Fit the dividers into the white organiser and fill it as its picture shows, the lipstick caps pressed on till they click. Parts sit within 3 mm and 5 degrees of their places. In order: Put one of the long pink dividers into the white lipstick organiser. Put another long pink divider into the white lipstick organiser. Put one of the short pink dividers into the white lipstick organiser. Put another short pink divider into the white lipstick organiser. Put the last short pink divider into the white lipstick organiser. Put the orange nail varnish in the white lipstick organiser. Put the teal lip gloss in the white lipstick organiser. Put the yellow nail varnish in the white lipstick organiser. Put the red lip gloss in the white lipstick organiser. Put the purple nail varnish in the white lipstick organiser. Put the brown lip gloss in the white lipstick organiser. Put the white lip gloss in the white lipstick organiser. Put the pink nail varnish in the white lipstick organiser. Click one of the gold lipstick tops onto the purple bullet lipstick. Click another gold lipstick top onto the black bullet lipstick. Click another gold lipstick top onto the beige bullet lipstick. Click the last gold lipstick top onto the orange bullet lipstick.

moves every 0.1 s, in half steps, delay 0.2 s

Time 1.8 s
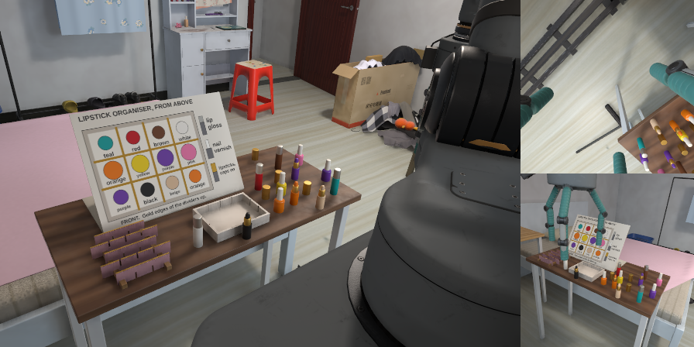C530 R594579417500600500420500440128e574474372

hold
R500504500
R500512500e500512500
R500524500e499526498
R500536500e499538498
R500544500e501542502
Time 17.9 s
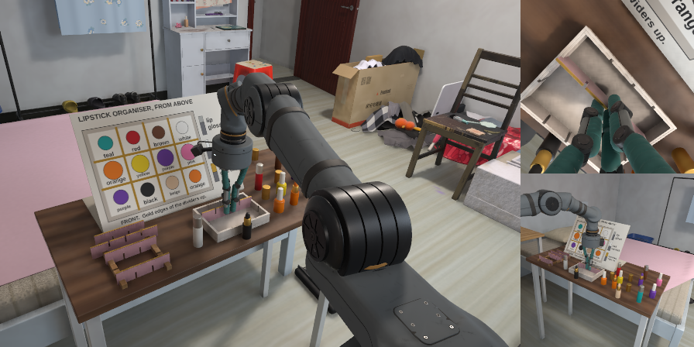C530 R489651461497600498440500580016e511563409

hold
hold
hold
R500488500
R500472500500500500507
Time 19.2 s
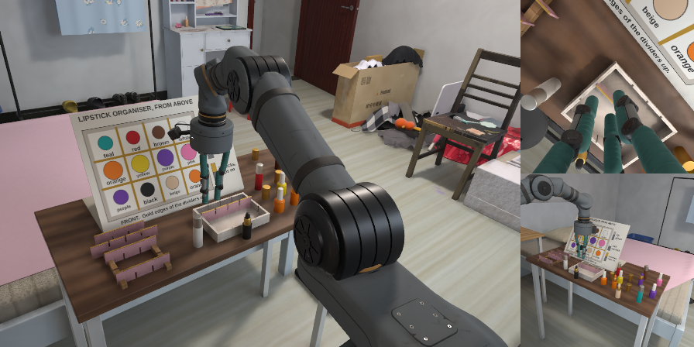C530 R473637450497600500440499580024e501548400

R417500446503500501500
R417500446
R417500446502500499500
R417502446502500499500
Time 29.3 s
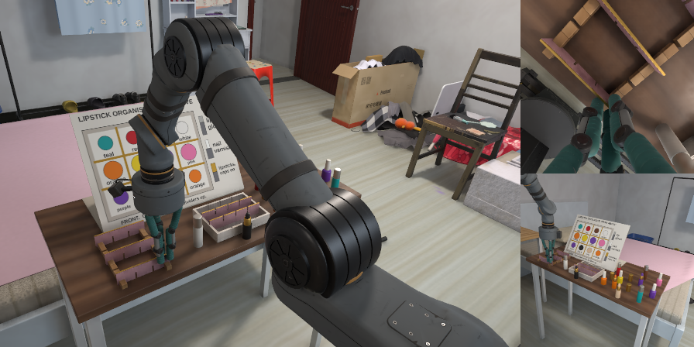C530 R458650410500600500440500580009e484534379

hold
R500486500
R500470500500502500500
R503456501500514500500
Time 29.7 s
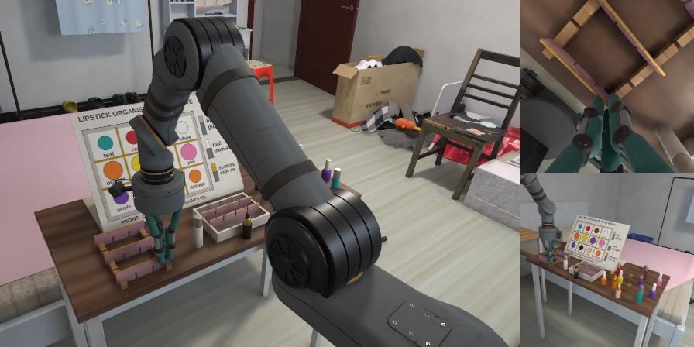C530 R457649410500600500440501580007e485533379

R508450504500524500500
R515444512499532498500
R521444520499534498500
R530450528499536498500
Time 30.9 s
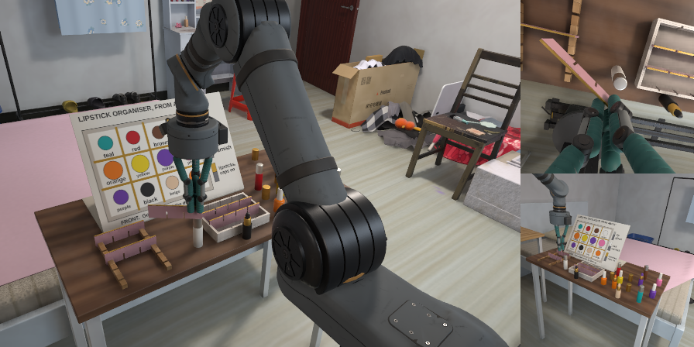C530 R476625426501600499503501600007e501525382

R551496544500536500500
R549500545501536497500
R549502545501536497500
R549504545499536498500
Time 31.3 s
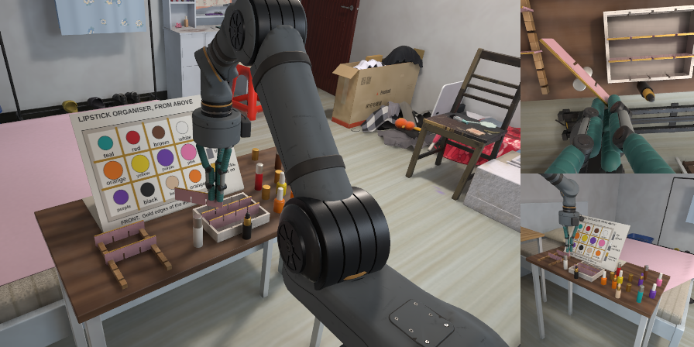C530 R487624436501600498531502595007e507528388

R549508545500536500500
R549516545502536499500
R546522542502536499500
R540534537502536499500
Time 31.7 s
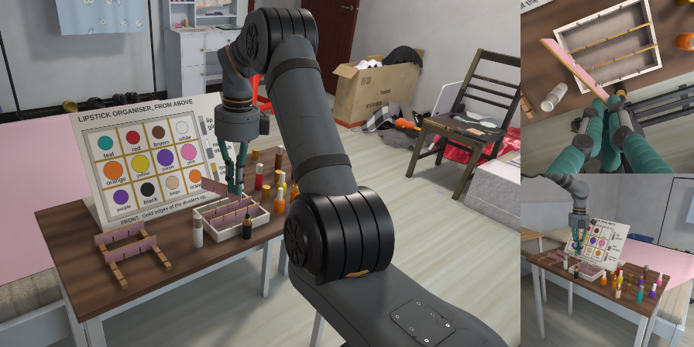C530 R497626445502600497556501583007e513533395

R532544532502534499500
R520548521500528500500
R509542509500522500500
R503526503502512499500
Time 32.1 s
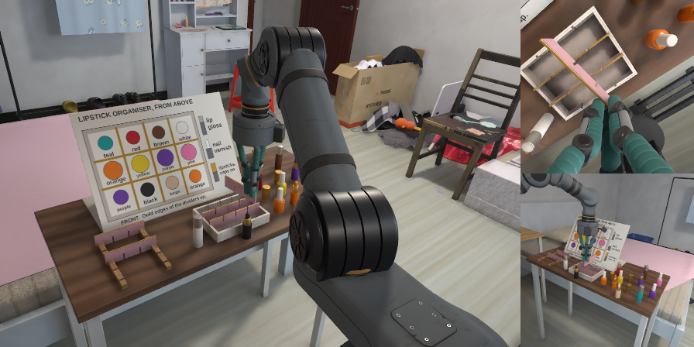C530 R505634453502600497575501566007e517541402

hold
hold
hold
hold
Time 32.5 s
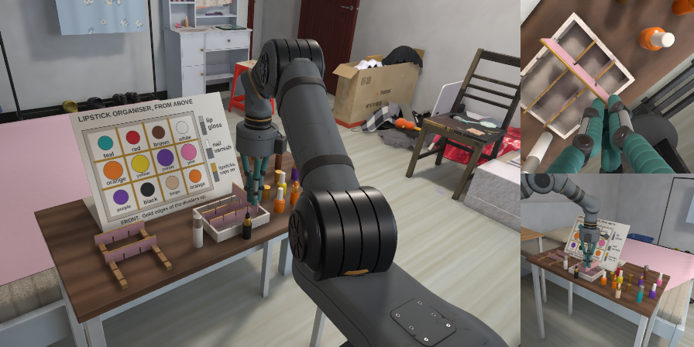C530 R506638454502600497580500560007e516543402

R498504501
R496508501
R498512501
R498512501
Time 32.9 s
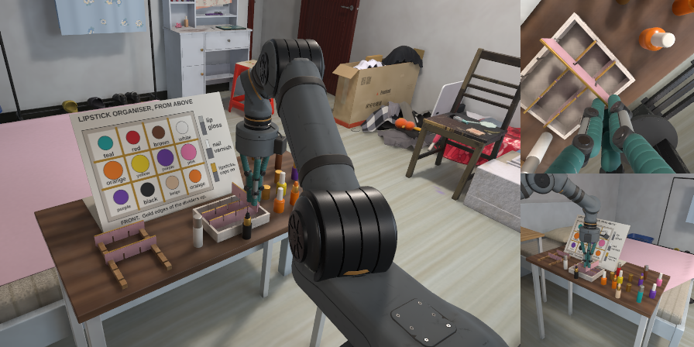C530 R505640454502600497580500560007e516543403

R500510500502500499500
R500508500
R500508500
R500508500
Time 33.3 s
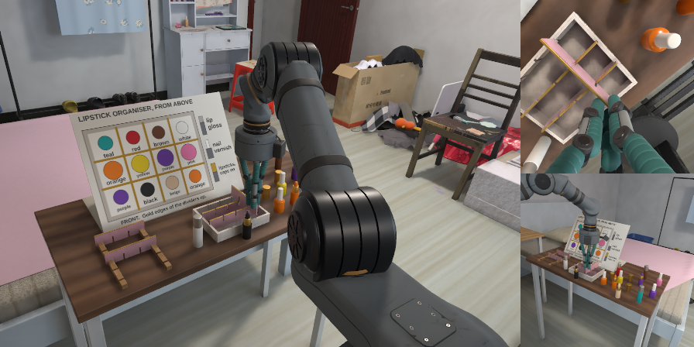C530 R505642454502600498580500560007e516544403

R500506500
R498504501
R500506500
R500510500501500502500
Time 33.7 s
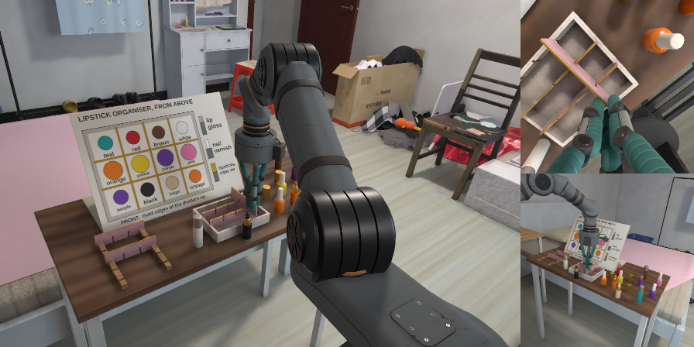C530 R505643454502600498580500560007e516544403

R501514497501500502500
R501514497503500501500
R499514498
R500514500
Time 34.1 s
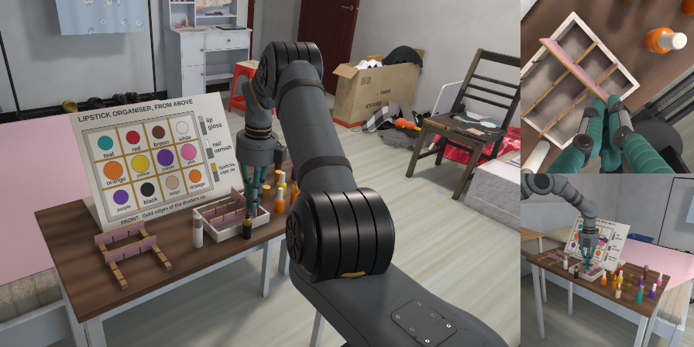C530 R505645454499600501580500560007e516543402

R500500500500500500500
R499496503500500500500
R499498503
hold
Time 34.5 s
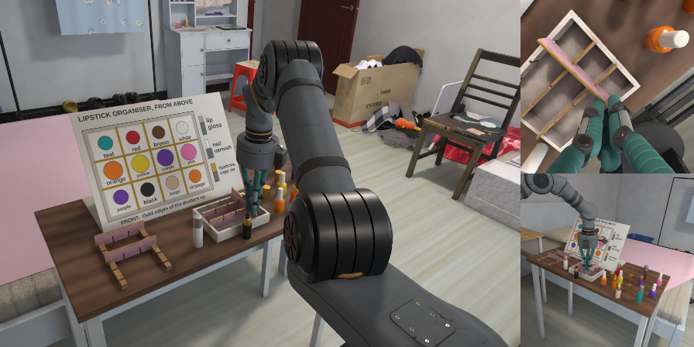C530 R505645453500600501580500560007e516543402

hold
R499498503500500500500
hold
R501490502500498500500
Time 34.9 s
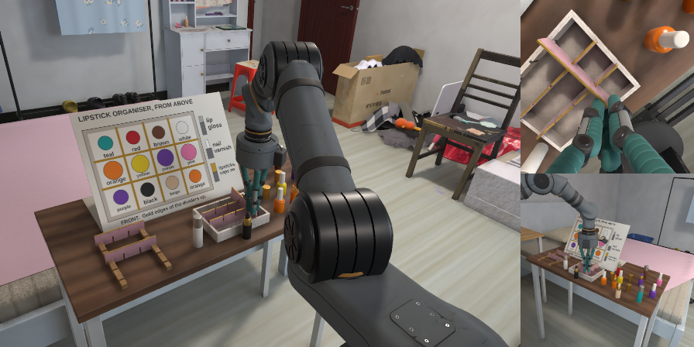C530 R505645453500600500580500560007e516544402

R498480501500498500500
R499480503492498494500
R497486503481500487500
R499494503484500489500
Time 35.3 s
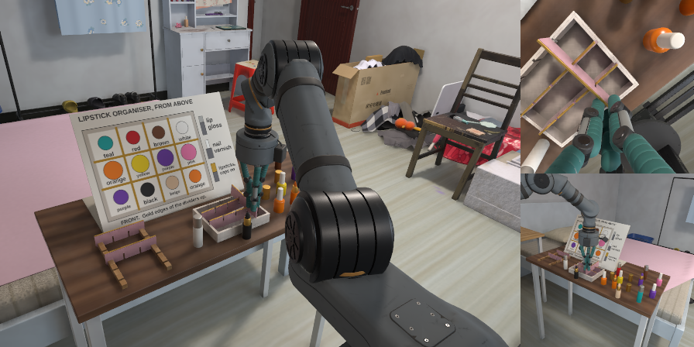C530 R505641454503600496579500561007e516544403

hold
hold
hold
hold
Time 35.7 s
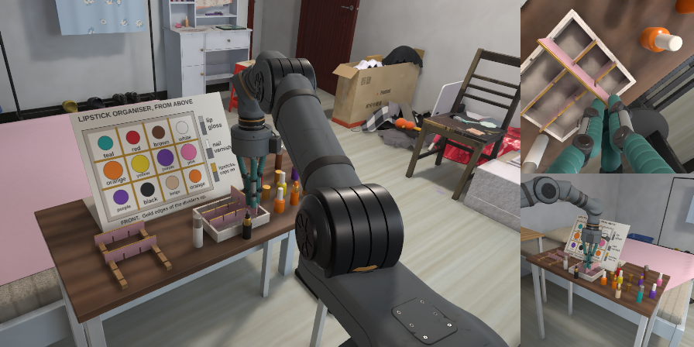C530 R505641454507599491579500561007e515551406

hold
R499502498
R499506498503502501500
R500508500
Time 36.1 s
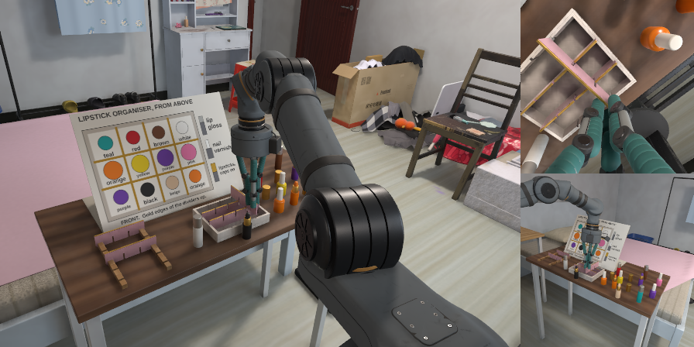C530 R505641454507599491579500561007e515551406

R500506500
R501506502
R501506502
R501506502
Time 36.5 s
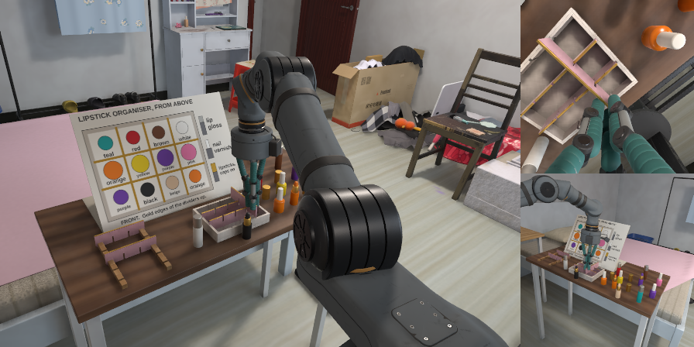C530 R505643454506599491580500560007e515551406

R500506500503500501500
R500508500503500503500
R499510498503500503500
R502510499503500501500
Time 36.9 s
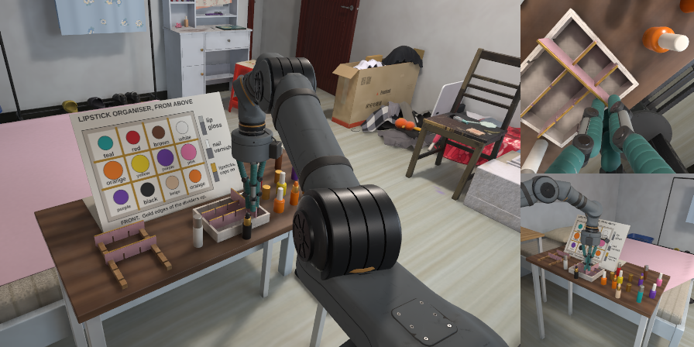C530 R505644454505600493580500560007e515550406

R500510500
R500510500
R500510500
R500510500
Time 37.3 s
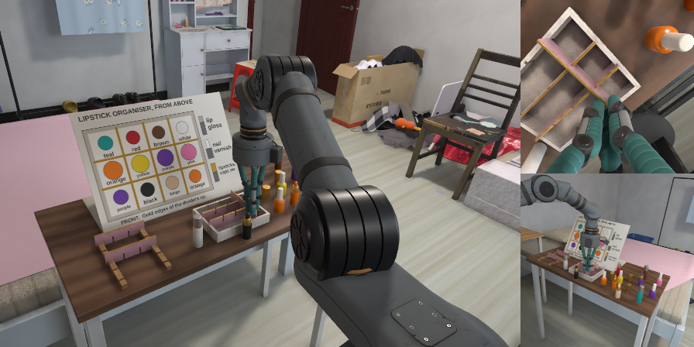C530 R505647454505600494580500560007e515550406

R500510500
R500508500
hold
R500502500
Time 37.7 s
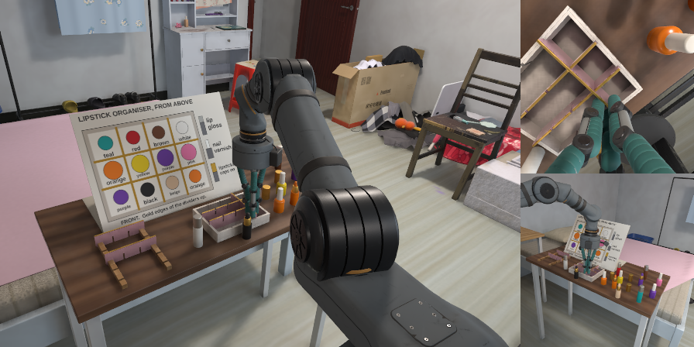C530 R505649454505600494580500560007e515552406

hold
hold
R500500500500500500515
R500500500500500500509
hold
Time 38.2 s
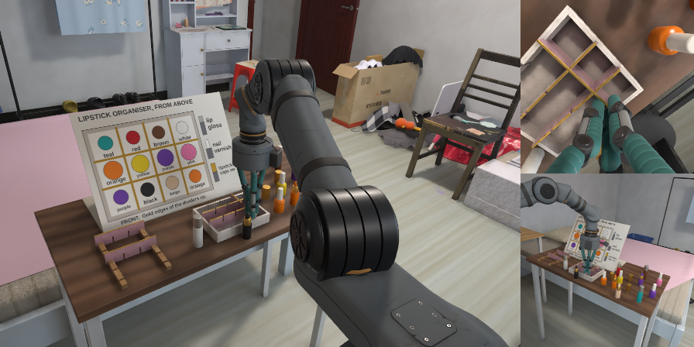C530 R505649454505600494580500560010e515552406

hold
hold
hold
hold
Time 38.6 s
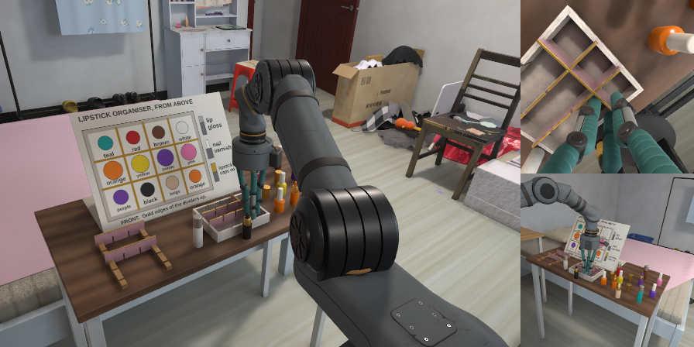C530 R505649454505600494580500560016e515552406

hold
R500486500
R500472500500498500508
R497460497500488500500
R490454495500476500500
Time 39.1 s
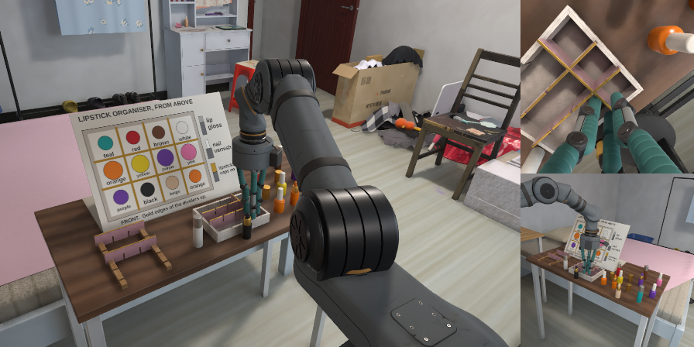C530 R505647454505600494580500560016e515550405

R475452487499468498500
R463456483499466496500
R453464478499464496500
R448472475499464498500
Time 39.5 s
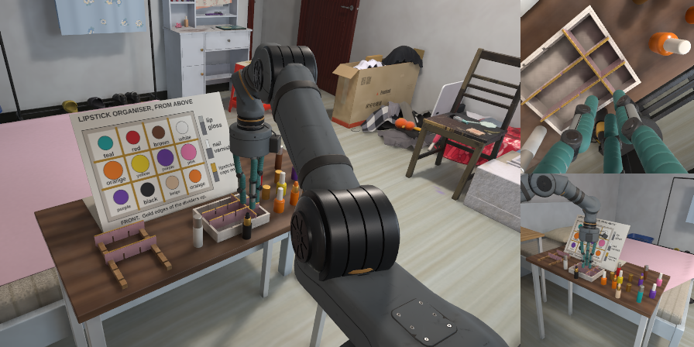C530 R502637452506600495567499574024e512543402

R446482471499464498500
R444486470499464498500
R442492471499464498500
R442494471499464498500
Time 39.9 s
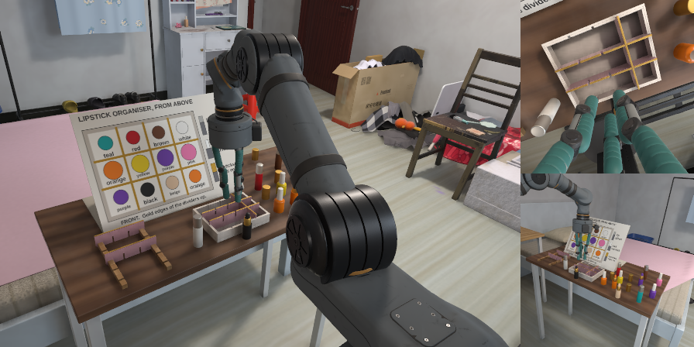C530 R490632447509600497545498590024e504539396

R444498470499464498500
R442498471499464498500
R442500471499464498500
R442500471499464498500
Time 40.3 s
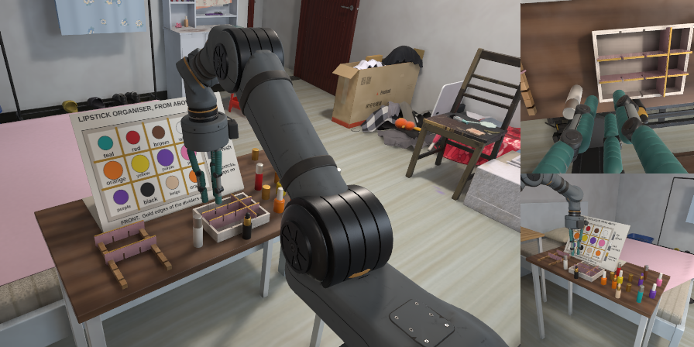C530 R476630439511599500515498599024e496538391

R442502471499464498500
R442504471499464498500
R442510471499466498500
R444514472501466497500
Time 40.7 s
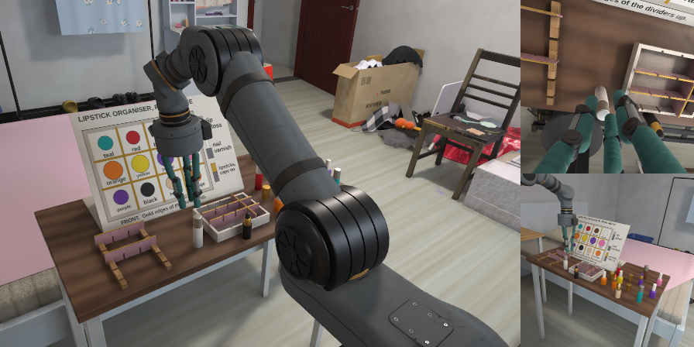C530 R465631434513599503491498600024e488539386

R446518471501464497500
R449524473499464498500
R454536475499464498500
R461544484499466498500
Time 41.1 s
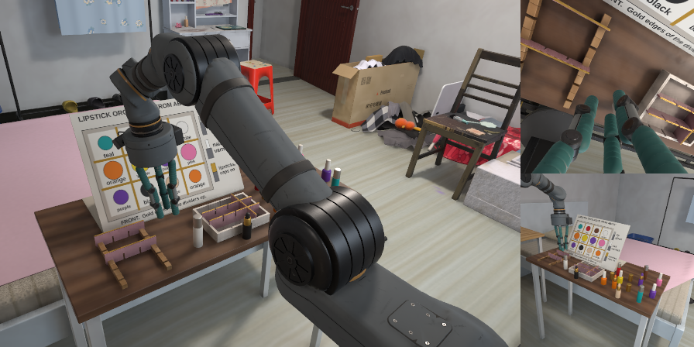C530 R453634427513599506464499593024e480542382

R475544487500470500500
R487536494500476500500
R497520499500488500500
hold
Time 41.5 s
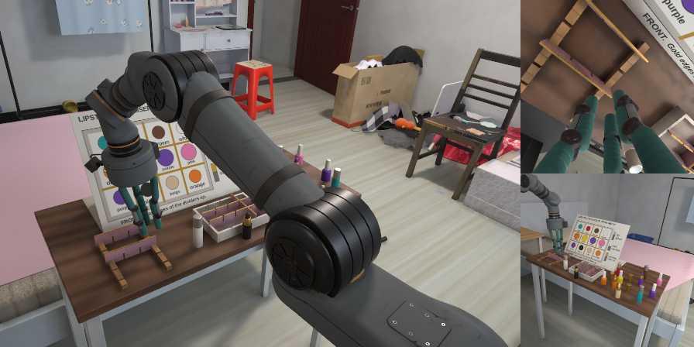C530 R446643424513599509443500582024e475547380

hold
hold
R503512501
R505524503498498501500
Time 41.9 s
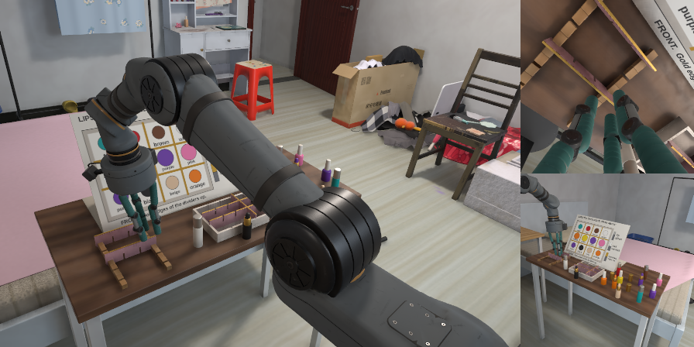C530 R446645424513599510440500580024e475547380

R505526503
R503520503501500502476
R500512500
R500506500
